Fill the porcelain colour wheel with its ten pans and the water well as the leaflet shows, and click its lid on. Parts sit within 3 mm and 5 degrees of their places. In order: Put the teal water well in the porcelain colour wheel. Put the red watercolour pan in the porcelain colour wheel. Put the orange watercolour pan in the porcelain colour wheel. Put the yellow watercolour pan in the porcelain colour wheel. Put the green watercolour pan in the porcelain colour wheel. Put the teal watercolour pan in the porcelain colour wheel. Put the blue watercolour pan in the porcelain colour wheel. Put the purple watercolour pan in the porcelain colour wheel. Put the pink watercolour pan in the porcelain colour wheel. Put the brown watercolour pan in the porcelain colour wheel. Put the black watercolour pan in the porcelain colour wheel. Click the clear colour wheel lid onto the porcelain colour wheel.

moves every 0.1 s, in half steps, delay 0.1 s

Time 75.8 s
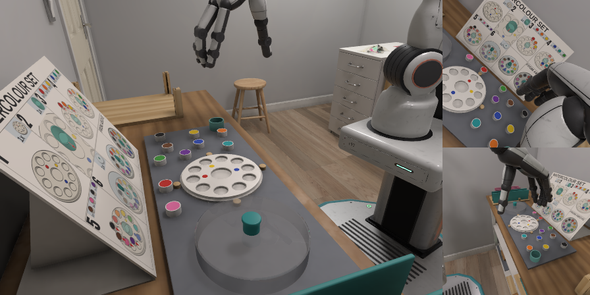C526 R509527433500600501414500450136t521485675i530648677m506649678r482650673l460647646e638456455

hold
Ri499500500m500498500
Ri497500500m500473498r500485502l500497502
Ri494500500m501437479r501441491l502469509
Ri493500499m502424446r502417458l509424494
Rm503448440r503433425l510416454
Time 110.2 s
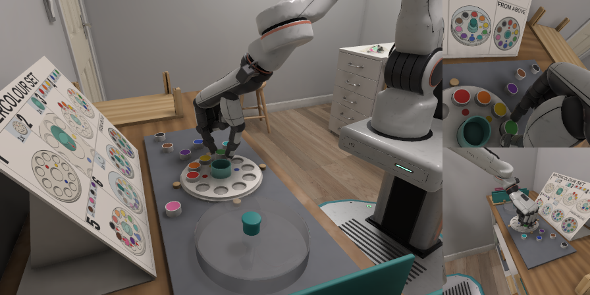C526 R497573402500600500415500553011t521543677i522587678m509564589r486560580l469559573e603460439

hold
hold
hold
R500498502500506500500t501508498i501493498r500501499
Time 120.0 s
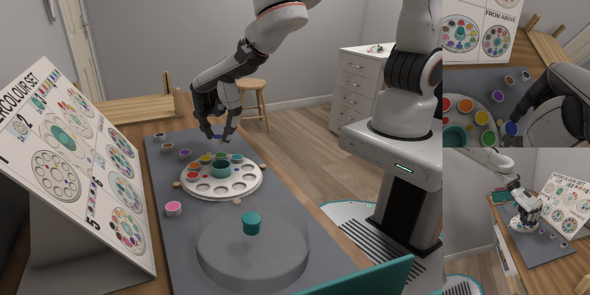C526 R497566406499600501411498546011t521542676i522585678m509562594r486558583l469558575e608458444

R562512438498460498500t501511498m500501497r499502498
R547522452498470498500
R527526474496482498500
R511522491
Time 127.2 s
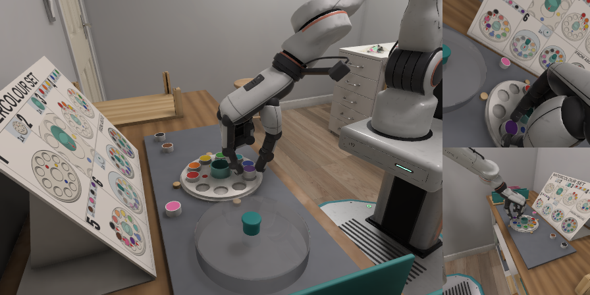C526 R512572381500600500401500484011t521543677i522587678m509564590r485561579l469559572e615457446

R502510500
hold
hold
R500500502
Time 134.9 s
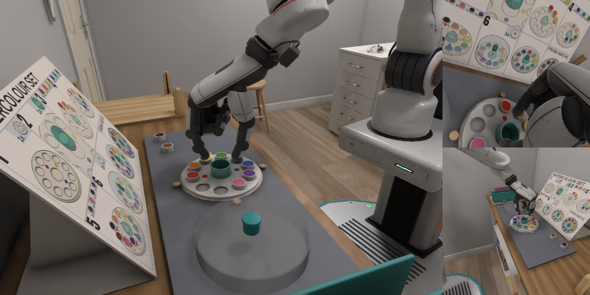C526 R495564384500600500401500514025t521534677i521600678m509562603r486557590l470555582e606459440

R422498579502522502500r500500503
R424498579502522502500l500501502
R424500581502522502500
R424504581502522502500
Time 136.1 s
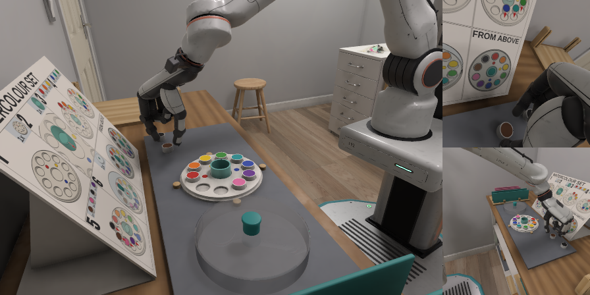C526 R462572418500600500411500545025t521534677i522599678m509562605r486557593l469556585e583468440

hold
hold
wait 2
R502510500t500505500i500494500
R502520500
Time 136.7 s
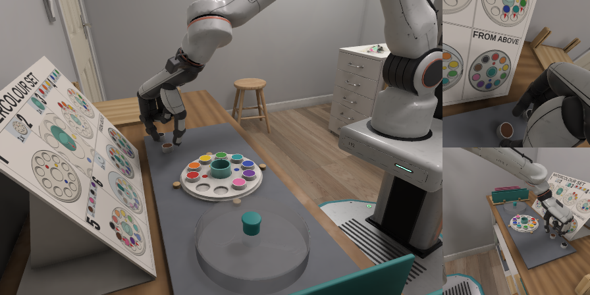C526 R462572418499600500411499545025t521534677i522599678m509562605r486557593l469556585e584468440

R502520500t500505500i500494500
R502512500t500505500i500494500
Rt500504500i500494500
Rt500504500i500493500
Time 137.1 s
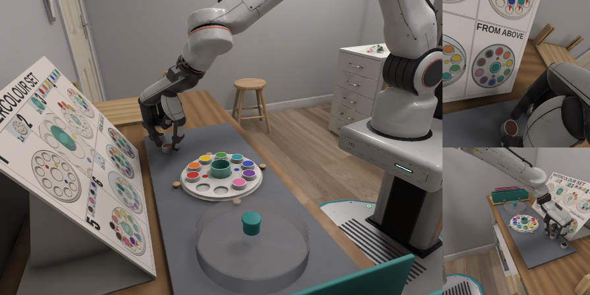C526 R462576418499600500411499545013t521542677i522591679m509562605r486557593l470556585e582469439

Rt500504500i500493500
Rt500503499i500496499l501500499
Rt501507498i501493497m500500497r500500497l501500497
Rt501511497i502490496m500499495r500500496l501500496
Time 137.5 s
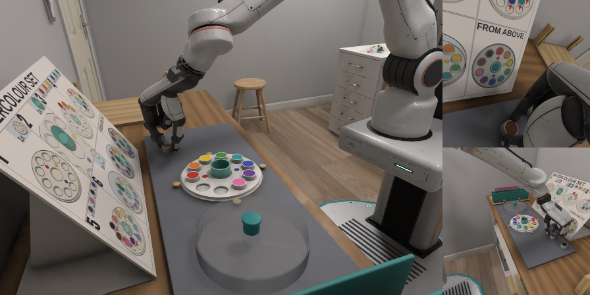C526 R462576418499600500411499545011t521542677i522587679m509562605r486557593l470556584e582469439

R500496500i501491497m500500495r500500496l501501496
R502480500t501512497i501491498m500500495r499500496l501501496
R507464495m500500496r499500496l501501496
R520448476500502500500m500500496r500501496
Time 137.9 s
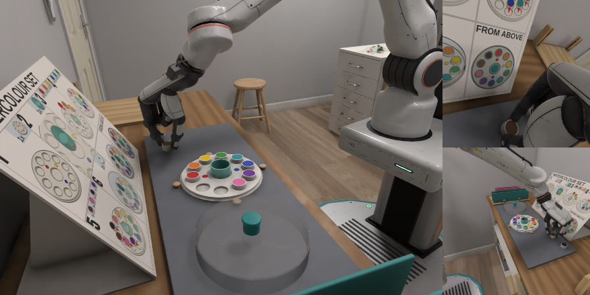C526 R462573418499600500411499545010t521543677i522587678m509562599r486557588l470557579e583469439

R535444453500504500500i502490497m500500496r500501496l500501497
R551452435500506500500m500500496r500501496l500500497
R560466423500508498500m500500496r500501496l500501497
R562484418500508498500t501511497i501490497m500500496l500501497
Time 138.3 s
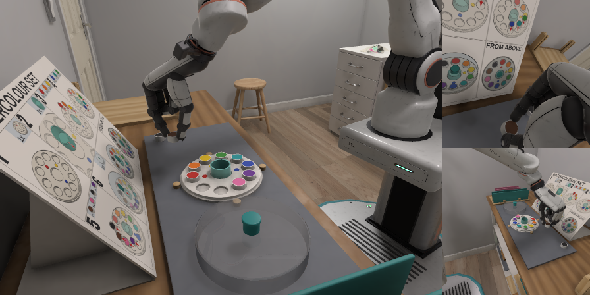C526 R470563407499600500412499548010t521543677i523587678m509562594r486558583l470557575e589466438

R563494416500508498500m500501496r499502498
R564500418500508498500
R564500418500508498500
R564508418500506498500m500501499r500502499l500501500
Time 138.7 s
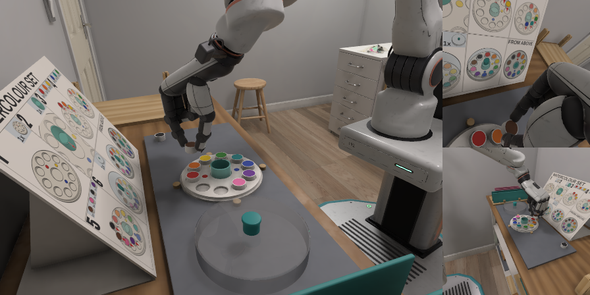C526 R483562389498600500416498553010t521543676i522587678m509563589r486560580l469559573e594465433

R562518420500506498500
R555530431498506498500
R539538450498504498500
R523536474
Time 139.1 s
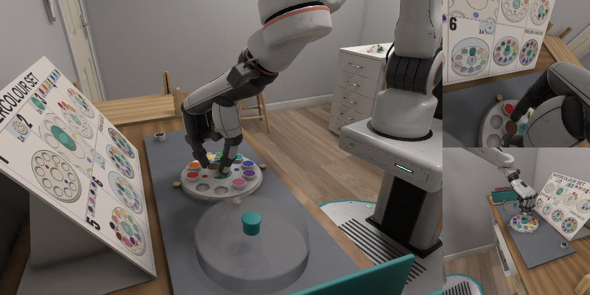C526 R495566373498600500418498557011t521543676i522587678m509564589r486561580l469560572e596467426

R509526493498502498500
R502510502
R500502502
hold
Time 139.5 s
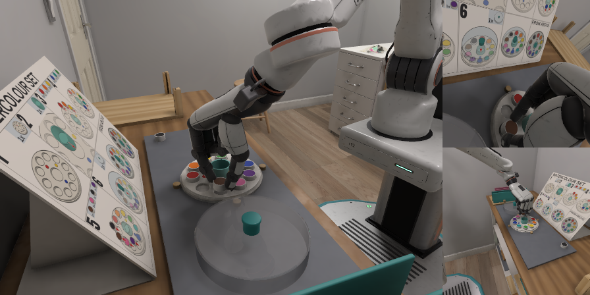C526 R497571370499600500419499558011t521543676i522587678m509564589r486561580l469560572e594468423

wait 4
R500498504
hold
hold
hold
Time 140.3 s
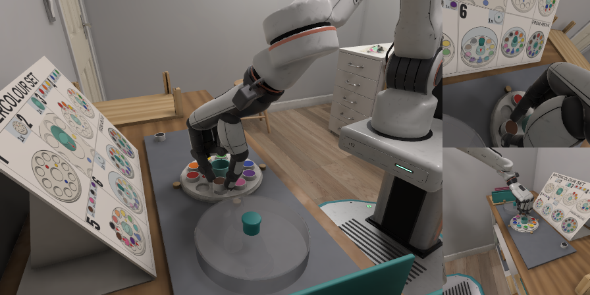C526 R497571371499600500419500558011t521543676i522587678m509564589r486561580l469560572e594468423

R502502502
R502508502
R502510502
R502510500
R502506500
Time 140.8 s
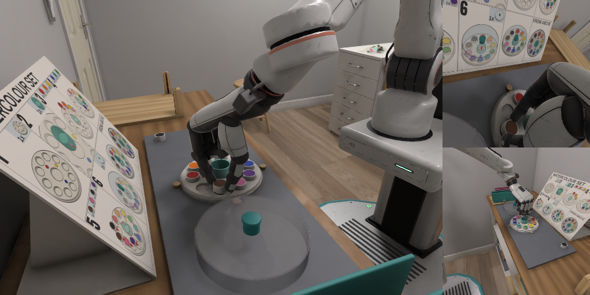C526 R497573371499600500419500558011t521543676i522587678m509564589r486561580l469560572e594468423

hold
hold
R502500502500494500500t501505499i501495499
R502498502500488500500t500501500i500500501
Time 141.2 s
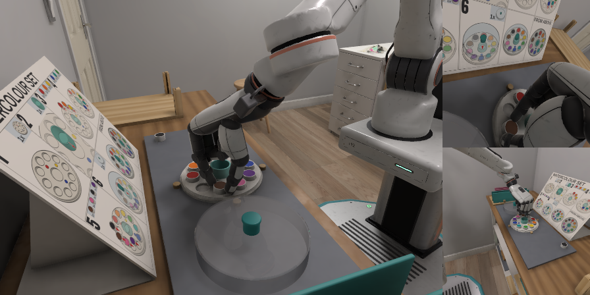C526 R497574370499600500419499558011t521543676i522587678m509564589r486561580l469560572e594469422

Rt500499500i500501500
Rt500498500i500501500
Rt500498500i500502499
Rt500497500
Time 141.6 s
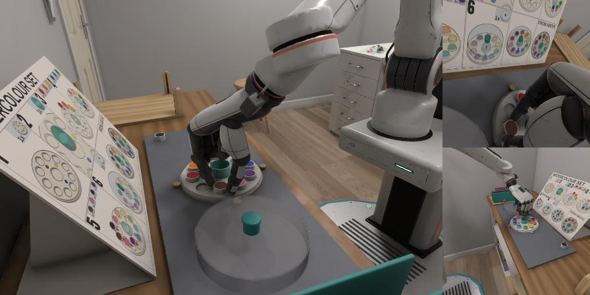C526 R497574370499600500416499554014t521541677i522589679m509564589r486561580l469560572e595468423

Rt500493500i499509500m500498506r500497504l501497503
R497492506i499509500m500499506r500496505l500498504
R493476513500498500500m500498511r500498509l501498508
R481460530500494500500t500499500m500500506r500500506l501499505
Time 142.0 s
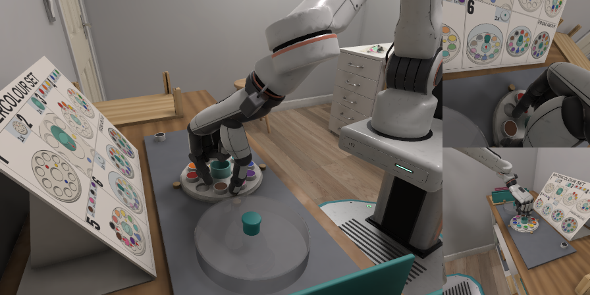C526 R497573371499600500416499554023t521535677i521597678m509563593r486558583l469557575e595468424

R464452557500490500500m499501505r500500503
R448458577500488500500m499500503r500500503l500500502
R443476587498488500500i500499500m500500503l500500502
R441492589500486500500m500500503r500500503l500500502
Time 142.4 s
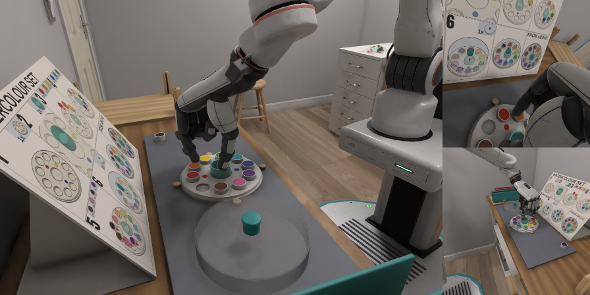C526 R490565381499600500412499548026t521534677i521600678m509562601r486558589l469556581e596465430

R441496589500486502500m500500503r500500503l501500502
R441498591500486502500m500500503r500499502
R441498591500486502500l501499502
R441498589500486502500
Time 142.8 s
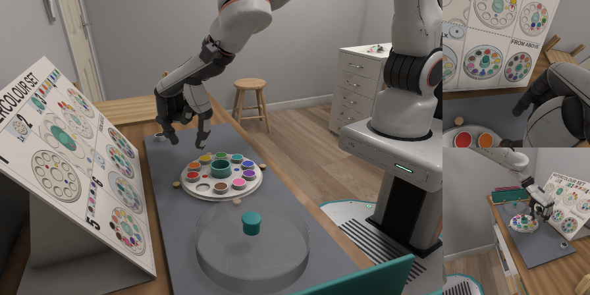C526 R477564400501600500408501538025t521534677i521599678m509562604r486557593l470556584e594464438

R441498589500486502500
R441500591500486504500
R441502589500488504500
R446510581500488502500
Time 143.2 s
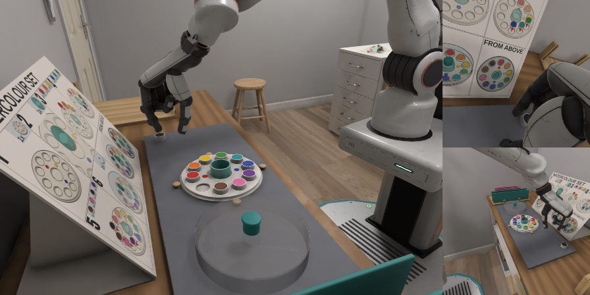C526 R464564420501600500404501528025t521534677i521599678m509562605r486557594l470555585e589465444

R453526570500490502500
R469532545500494504500
R488528521
R500516504
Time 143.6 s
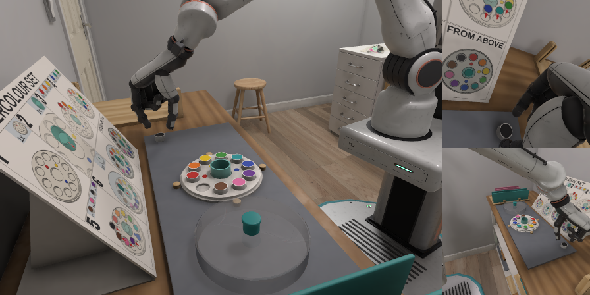C526 R454569434501600500402501520025t521534677i521599678m509562605r486557594l470555585e582468448

R502506498
R502500498
hold
hold
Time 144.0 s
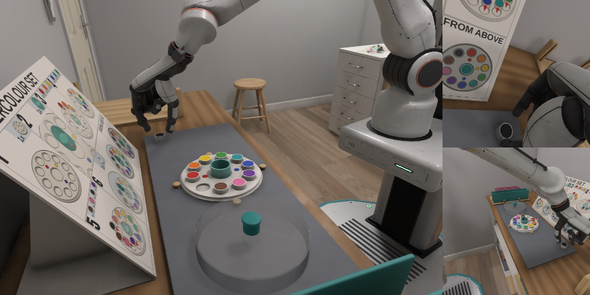C526 R453572435500600500402500520025t521534677i521599678m509562605r486557594l470555585e581469448

hold
hold
R502498498
hold
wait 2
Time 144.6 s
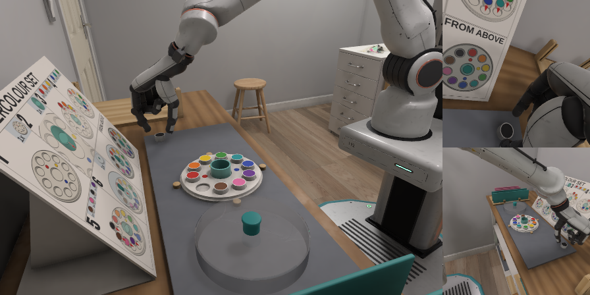C526 R453572434500600500402500521025t521534677i521599678m509562605r486557594l470555585e581469448

R504510500t500506500i500494500
R504520500500498500500
R502520500t500505500i500494500
R502512502500500500500t500505500i500494500
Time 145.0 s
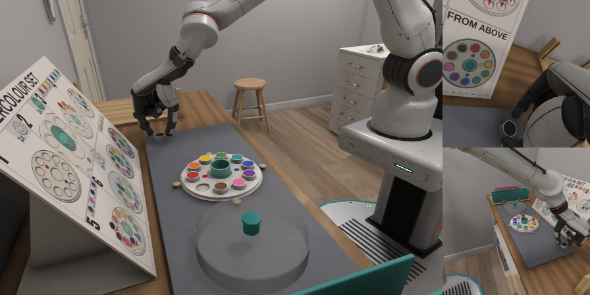C526 R454575434500600500402500520017t521539677i522594678m509562605r486557594l470555585e580469448

Rt500505500i500494500
R502500500t500504500i500493500
Rt500501499i500497499
Rt501504498i501495498m500500499r500500499l500500499
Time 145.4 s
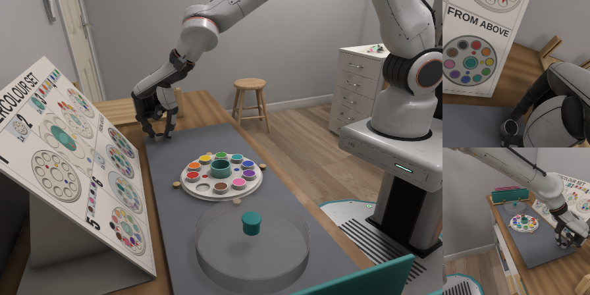C526 R454576434500600500402500520011t521542677i522589679m509562605r486557594l470555585e580469448

Rt501509497i501492497m500500495r500500496l500500497
Rt501512497i501491497l501501496
R502496500m500500495r500500496l501501496
R502482498m500500496r500500496l501501496
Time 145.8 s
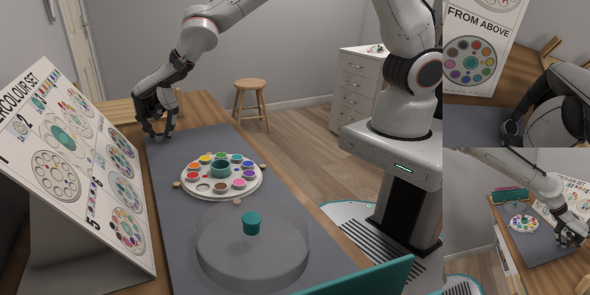C526 R454576434500600500402500520010t522543676i522587678m509562601r486557590l470556581e580470448

R505466492500498500500t500510498m500500496r500500496
R519452472500490500500m500500496r500501496l500501497
R533452447500480500500m500500496r500501496l500501497
R546468422500474500500t501510498m500500496r499501496l500501497
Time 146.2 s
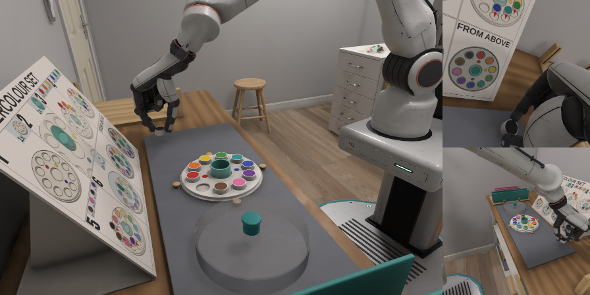C526 R456569430500600500401500515010t521543676i522587678m509563596r486557585l470557577e583468448

R553488409500468500500m500500496r499501496l500501497
R558498403500466500500m500500496
R558498405498466498500m500501497r500502498l500501498
R556498403498466498500
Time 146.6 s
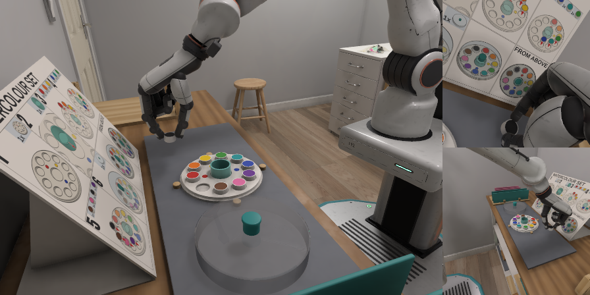C526 R467566410499600501400499492010t521543677i522588678m510563591r486558581l469558573e591464445

R556498403498466498500
R558498403498468498500r499502499
R558500403496466500500
R555500407496468500500
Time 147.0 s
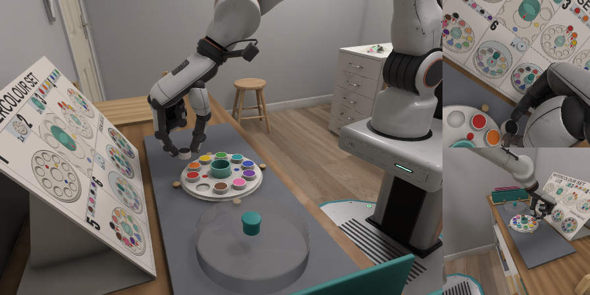C526 R479566389500600502406500467011t521543677i522588678m510564590r486560579l469559572e595462442

R550502417496472498500
R536512441498480498500
R519522470498488498500
R509524491
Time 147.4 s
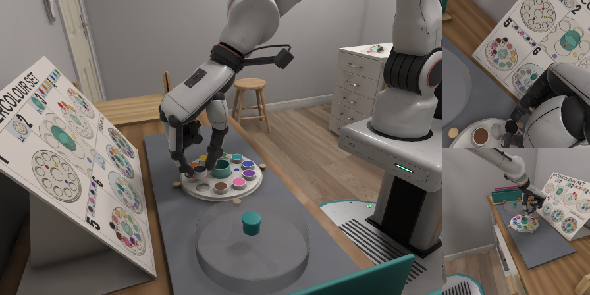C526 R488568374499600502413500451011t521543677i522588678m510564590r485561579l469559572e597462439

R504520498
R502510500
R500502502498500500500
R500498502
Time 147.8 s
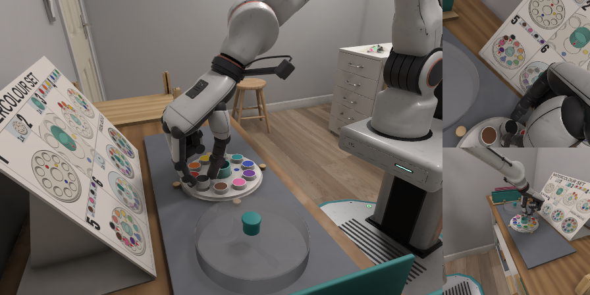C526 R488572373500600501414501450011t521543677i522588678m510564590r485561579l469559572e596463438

hold
hold
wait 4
R502502504
R504506504
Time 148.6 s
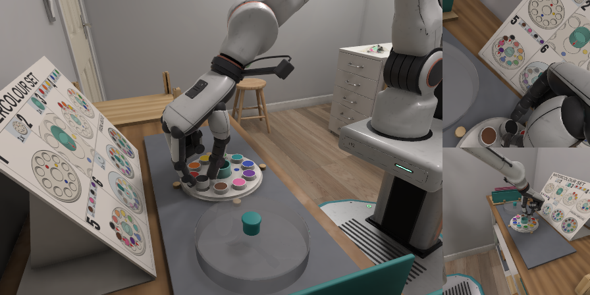C526 R488572373500600500414500450011t521543677i522588678m510564590r485561579l469559572e595463438

R504510504
R502510502
hold
hold
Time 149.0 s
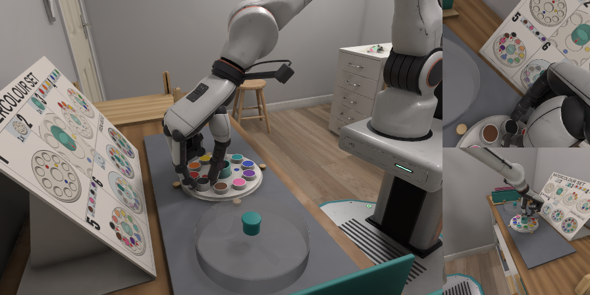C526 R488574373500600500414500449011t521544677i522588678m510564590r485561579l469559572e595463438

hold
R502498502500494500500t501507498i501493498
R502498502500488500500t500503499i500498499
Rt500499500i500501500
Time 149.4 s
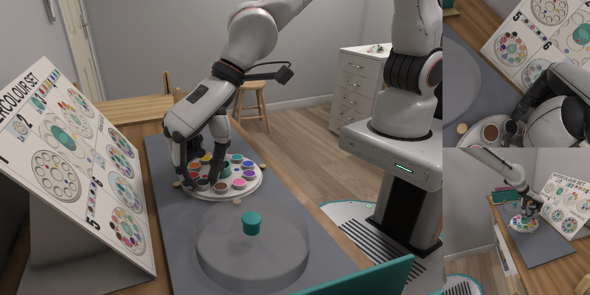C526 R488574373500600500415501448011t521544677i522588678m510564590r485561579l469559572e595463438

Rt500498500i500501500
R502496500t500498500i500501500
Rt500498500i500502500
Rt500495500i500505500m500499502r500499502l500499502
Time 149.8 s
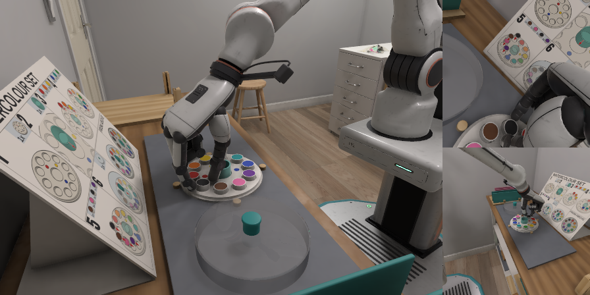C526 R489574374500600501416501445013t521542677i522590678m510564590r485561579l469559572e594463438

R504488498t500491500i500509500m500501505
R507468491i499508500m500499506r500497508l501497507
R519448472500498502500t500496500m499498510r500498506l501499504
R533438449500494502500i500502500m499498510l502497505
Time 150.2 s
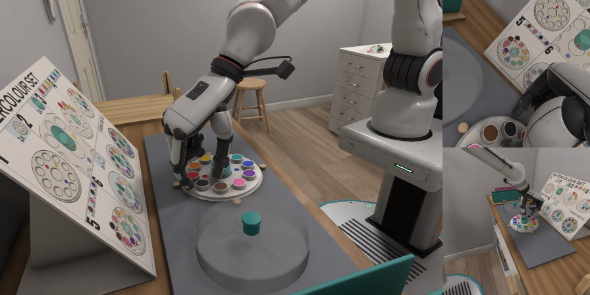C526 R489571372500600500416500445026t521533677i522598678m510563594r486559583l469557576e596463439

R545438430500492500500m500498505r500500503l501498504
R550442423500492498500m500500503
R552460419500494498500m500501502r500500503l501500503
R552482419500494500500r500500503
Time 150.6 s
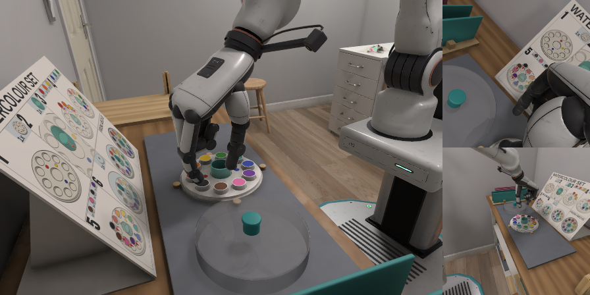C526 R497559359500600500419500441027t521532676i522601678m509560603r486558589l469554582e601461437

R550504423500492500500m500501502r500500503l501501502
R545518430498492500500r500500503
R533524447l500501501
R519522474
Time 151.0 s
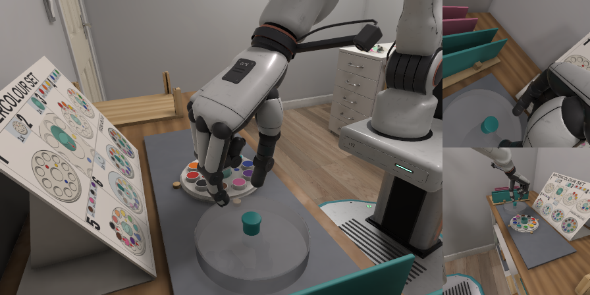C526 R508558342499600501422500437027t521532676i522601678m509562605r486558593l470555584e602462432

R509514491
hold
hold
hold
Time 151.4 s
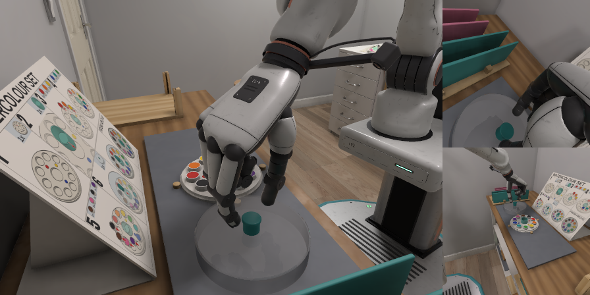C526 R510562337500600500422500437027t521532676i522601678m509562606r486558594l470556585e602463430

hold
R500512504t500503500i499498500
R500524504t500505500i499496500
R502528504i500496500
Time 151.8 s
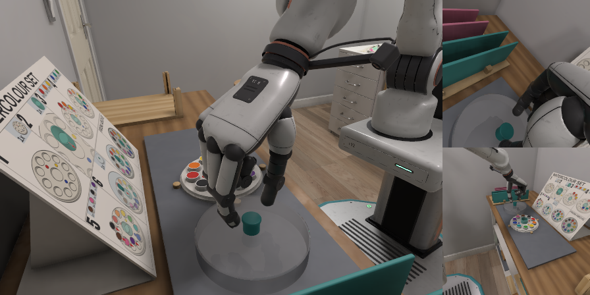C526 R510563338500600500422500437026t521533676i521601678m509562606r486558594l470556585e601463430

R502522502t500504500i500495500
R502516502t500504500i500495500
R500506502i500495500
Rt500504500i500495500
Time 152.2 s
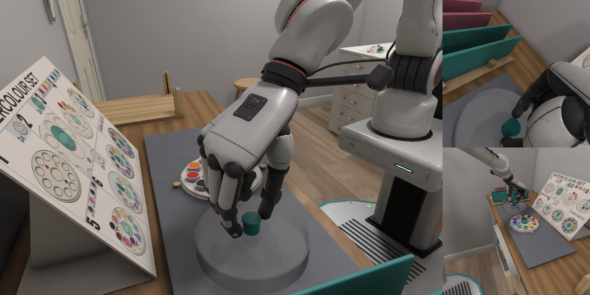C526 R510568338500600500423500437018t521539676i521595678m509562606r486558594l470556585e600464429

R502498502t500504500i500495500
Rt500504500i500495500
Rt500498500i501495500
Ri500497500
